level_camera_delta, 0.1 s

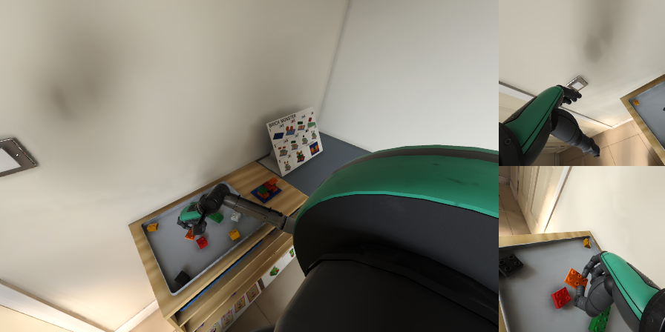R -192 579 364, -1 100 0, -97 -1 25, 8, tips 17 31 107, 18 62 108, 7 45 63, -10 42 56, -22 42 51. L -394 124 203, -1 100 0, 71 1 -70, 96, tips 15 12 123, 21 -106 124, 4 -106 125, -13 -107 122, -28 -104 102. Base. Head -45 37. Camera 645, 1 61 79, 100 -2 0

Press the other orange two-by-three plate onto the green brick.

R540493535500509500492t500508497i501492496m500500500r500500500l500500500 L500500501500500500500 B500500500
